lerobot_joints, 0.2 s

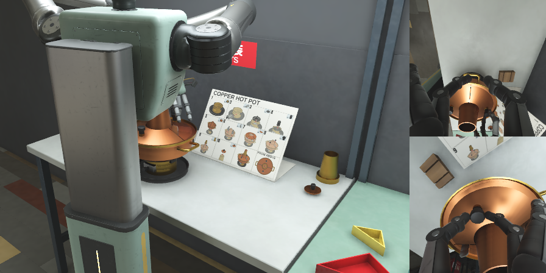R joints 102 2 -109 98 -69 9 -43, 449 55 223, 0 0 -100, -66 -75 0, 26, tips 0 -24 144, 23 96 135, 0 20 146, -23 95 135. L joints 134 55 -134 119 -73 17 -50, 461 328 324, 1 0 -100, 96 -29 1, 21, tips 0 20 145, 23 -102 129, 0 -19 146, -23 -103 129. Torso joints 851. Base. Camera -834 -577 748, 85 33 -40, 37 -93 1
{"right_j1.pos": 101.6, "right_j2.pos": 1.6, "right_j3.pos": -109.4, "right_j4.pos": 97.8, "right_j5.pos": -69.3, "right_j6.pos": 8.7, "right_j7.pos": -42.5, "right_grip.pos": 21, "right_thumb_x.pos": 0.0, "right_thumb_y.pos": -23.6, "right_thumb_z.pos": 144.1, "right_index_x.pos": 23.0, "right_index_y.pos": 96.0, "right_index_z.pos": 134.5, "right_middle_x.pos": 0.0, "right_middle_y.pos": 20.4, "right_middle_z.pos": 146.0, "right_ring_x.pos": -23.0, "right_ring_y.pos": 95.0, "right_ring_z.pos": 134.6, "left_j1.pos": 134.0, "left_j2.pos": 55.4, "left_j3.pos": -134.4, "left_j4.pos": 118.6, "left_j5.pos": -72.9, "left_j6.pos": 17.0, "left_j7.pos": -50.4, "left_grip.pos": 17, "left_thumb_x.pos": 0.0, "left_thumb_y.pos": 20.4, "left_thumb_z.pos": 145.3, "left_index_x.pos": 23.0, "left_index_y.pos": -102.5, "left_index_z.pos": 129.0, "left_middle_x.pos": 0.0, "left_middle_y.pos": -18.7, "left_middle_z.pos": 146.4, "left_ring_x.pos": -23.0, "left_ring_y.pos": -102.6, "left_ring_z.pos": 129.3, "t1.pos": 851.4, "forward.pos": 0.0, "left.pos": 0.0, "turn_left.pos": 0.0}

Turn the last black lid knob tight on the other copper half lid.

{"right_j1.pos": 104.4, "right_j2.pos": 0.6, "right_j3.pos": -112.7, "right_j4.pos": 98.2, "right_j5.pos": -65.5, "right_j6.pos": 11.0, "right_j7.pos": -64.3, "right_grip.pos": 22, "right_thumb_x.pos": 0.0, "right_thumb_y.pos": -24.4, "right_thumb_z.pos": 144.0, "right_index_x.pos": 23.0, "right_index_y.pos": 96.6, "right_index_z.pos": 134.0, "right_middle_x.pos": 0.0, "right_middle_y.pos": 21.4, "right_middle_z.pos": 146.0, "right_ring_x.pos": -23.0, "right_ring_y.pos": 95.6, "right_ring_z.pos": 134.1, "left_j1.pos": 133.9, "left_j2.pos": 55.4, "left_j3.pos": -134.4, "left_j4.pos": 118.6, "left_j5.pos": -72.8, "left_j6.pos": 17.0, "left_j7.pos": -50.4, "left_grip.pos": 17, "left_thumb_x.pos": 0.0, "left_thumb_y.pos": 20.3, "left_thumb_z.pos": 145.4, "left_index_x.pos": 23.0, "left_index_y.pos": -102.3, "left_index_z.pos": 129.2, "left_middle_x.pos": 0.0, "left_middle_y.pos": -19.0, "left_middle_z.pos": 145.8, "left_ring_x.pos": -23.0, "left_ring_y.pos": -102.5, "left_ring_z.pos": 129.4, "t1.pos": 851.9, "forward.pos": -0.1, "left.pos": 0.2, "turn_left.pos": 0.0}
